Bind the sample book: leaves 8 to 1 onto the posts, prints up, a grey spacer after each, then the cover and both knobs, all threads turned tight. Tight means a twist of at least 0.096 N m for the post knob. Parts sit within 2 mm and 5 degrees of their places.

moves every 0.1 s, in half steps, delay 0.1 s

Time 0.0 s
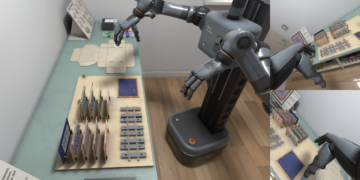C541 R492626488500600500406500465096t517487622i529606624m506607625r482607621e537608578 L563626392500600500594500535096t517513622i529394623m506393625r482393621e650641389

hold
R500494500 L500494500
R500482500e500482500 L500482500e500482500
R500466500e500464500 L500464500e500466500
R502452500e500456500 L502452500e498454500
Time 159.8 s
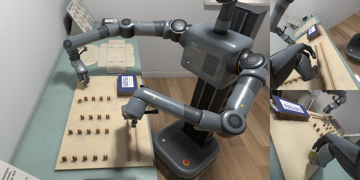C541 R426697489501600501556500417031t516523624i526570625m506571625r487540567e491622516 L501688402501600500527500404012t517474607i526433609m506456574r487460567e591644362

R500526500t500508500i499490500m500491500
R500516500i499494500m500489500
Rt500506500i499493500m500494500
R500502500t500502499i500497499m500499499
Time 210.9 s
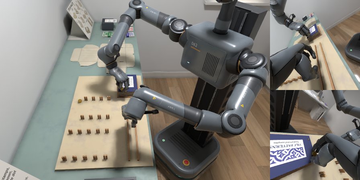C541 R486689465500600501576500435027t515525623i525567624m506570625r487540561e504603547 L501688402501600500527500404012t517474607i526433609m506456574r487460567e591644362

Ri500503501r500500505
Ri500499501
hold
Rr500500501
R502496500t501499500i500501500m500501500
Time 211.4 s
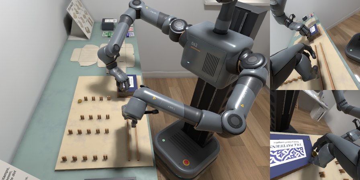C541 R486689466500600501577500436029t516524623i526569625m506570624r487540566e504603547 L501688402501600500527500404012t517474607i526433609m506456574r487460567e591644362

R502488500
R500476500
R496466499
R477466494500504500500e499488494
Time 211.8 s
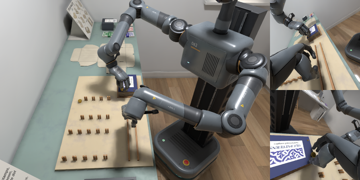C541 R486686466500600501577500436031t517523623i526571625m506570624r487540566e505602548 L501688402501600500527500404012t517474607i526433609m506456574r487460567e591644362

R440480484500510500500e484496475
R409492473500516500500
R397500471500520500500
R391500470500520500500
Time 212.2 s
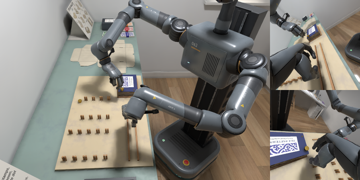C541 R471682462501600501570500429031t517523623i526571625m506570625r487540566e500603540 L501688402501600500527500404012t517474607i526433609m506456574r487460567e591644362

R391500472500520500500
R391500470500520502500
R391500470500520502500e470526422
R393500470500520502500e474528413
